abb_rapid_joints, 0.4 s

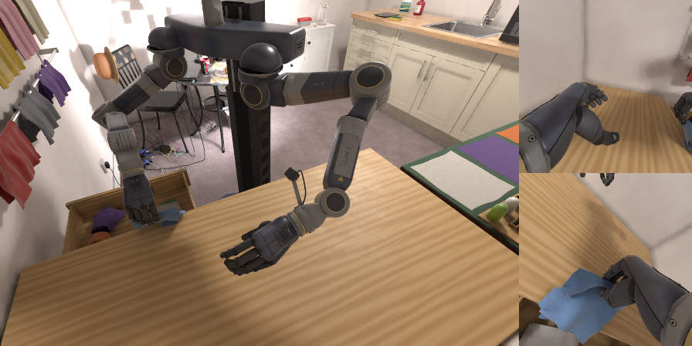R joints 18 63 -80 90 55 -57 9, 482 87 866, 7 6 -100, 50 86 8, 0, tips 15 41 122, 21 56 125, 4 57 124, -13 53 122, -27 55 110. L joints 96 97 -125 89 24 43 102, 454 398 951, 35 -70 -62, -92 -13 -37, 69, tips 15 -5 125, 21 -89 125, 4 -89 126, -13 -90 122, -27 -88 110. Torso joints 530. Base. Camera 660 625 1449, -59 -44 -67, -58 82 -3
T_ROB_R: MoveAbsJ [18.1,62.9,-80.4,90.0,55.1,-57.3,8.5], vmax, fine, tool0;
T_ROB_R: g_MoveTo 0.3;
T_ROB_R: Set_thumb [15.3,41.3,122.2];
T_ROB_R: Set_index [21.1,56.4,124.7];
T_ROB_R: Set_middle [3.8,56.8,124.2];
T_ROB_R: Set_ring [-12.6,52.9,122.0];
T_ROB_R: Set_little [-27.3,54.7,109.5];
T_ROB_L: MoveAbsJ [96.1,97.1,-124.6,88.5,24.4,42.6,102.2], vmax, fine, tool0;
T_ROB_L: g_MoveTo 69.4;
T_ROB_L: Set_thumb [14.6,-4.6,124.6];
T_ROB_L: Set_index [21.4,-88.9,125.5];
T_ROB_L: Set_middle [3.5,-89.2,125.6];
T_ROB_L: Set_ring [-13.0,-89.6,121.9];
T_ROB_L: Set_little [-27.1,-87.6,109.6];
Set_torso [529.7];
Set_base [0.0,0.0,0.0];

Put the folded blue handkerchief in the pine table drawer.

T_ROB_R: MoveAbsJ [8.5,61.7,-78.2,76.3,56.1,-50.9,4.9], vmax, fine, tool0;
T_ROB_R: g_MoveTo 0.0;
T_ROB_R: Set_thumb [16.5,45.4,121.2];
T_ROB_R: Set_index [20.8,52.5,123.4];
T_ROB_R: Set_middle [3.9,55.5,123.7];
T_ROB_R: Set_ring [-12.6,52.8,122.0];
T_ROB_R: Set_little [-27.2,54.7,109.5];
T_ROB_L: MoveAbsJ [96.1,97.1,-124.5,88.6,24.4,42.6,102.2], vmax, fine, tool0;
T_ROB_L: g_MoveTo 69.9;
T_ROB_L: Set_thumb [14.6,-4.3,124.6];
T_ROB_L: Set_index [21.4,-89.1,125.5];
T_ROB_L: Set_middle [3.6,-89.4,125.6];
T_ROB_L: Set_ring [-13.0,-89.8,121.9];
T_ROB_L: Set_little [-28.0,-90.9,108.4];
Set_base [0.1,0.0,0.0];
